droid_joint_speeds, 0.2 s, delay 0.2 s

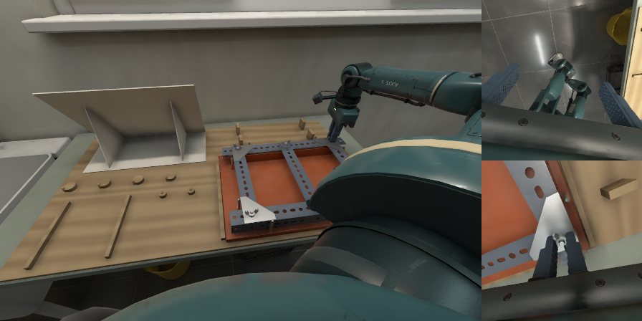R joints 49 98 -60 81 -83 80 -66, 311 -643 91, -1 0 -100, 75 -66 -1, 14. L joints 170 85 -134 125 -64 115 -98, 278 366 289, 1 0 -100, 62 -78 1, 110. Torso joints 418. Base. Head -39 43. Camera 94 -52 481, 57 -46 -68, -63 -78 0

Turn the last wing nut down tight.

[-0.12, 0.02, 0.08, 0.00, 0.02, -0.03, 2.22, 1.00, 0.00, 0.00, 0.00, 0.00, 0.00, 0.00, 0.00, 0.00, 0.000, 0.000, 0.000, 0.00, 0.00, 0.00]
